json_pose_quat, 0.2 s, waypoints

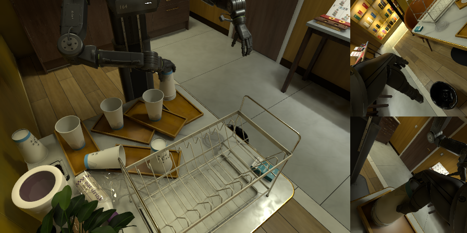R 329 46 885, -14 18 -97, -59 78 23, 58, tips 13 2 104, 18 71 105, 4 73 105, -11 70 102, -23 67 92. L 383 420 960, 0 0 -100, -100 0 0, 81, tips 13 10 103, 18 -89 104, 3 -89 105, -11 -90 102, -24 -88 86. Base. Camera 1171 -279 1509, -64 29 -71, 41 91 0
{"right": {"position": [0.329, 0.046, 0.885], "rotation": [0.036, 0.315, -0.942, -0.108], "gripper": 0.058, "thumb": [0.013, 0.002, 0.104], "index": [0.018, 0.071, 0.105], "middle": [0.004, 0.073, 0.105], "ring": [-0.011, 0.070, 0.102], "little": [-0.023, 0.067, 0.092]}, "left": {"position": [0.383, 0.420, 0.960], "rotation": [0.002, 0.707, -0.707, 0.000], "gripper": 0.081, "thumb": [0.013, 0.010, 0.103], "index": [0.018, -0.089, 0.104], "middle": [0.003, -0.089, 0.105], "ring": [-0.011, -0.090, 0.102], "little": [-0.024, -0.088, 0.086]}, "base": [0.000, 0.000, 0.000]}

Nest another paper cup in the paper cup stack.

{"right": {"position": [0.330, 0.046, 0.881], "rotation": [0.035, 0.314, -0.943, -0.107], "gripper": 0.043, "thumb": [0.013, 0.019, 0.103], "index": [0.018, 0.065, 0.105], "middle": [0.004, 0.068, 0.105], "ring": [-0.010, 0.069, 0.102], "little": [-0.023, 0.068, 0.092]}, "left": {"position": [0.384, 0.420, 0.959], "rotation": [0.001, 0.707, -0.707, 0.000]}}
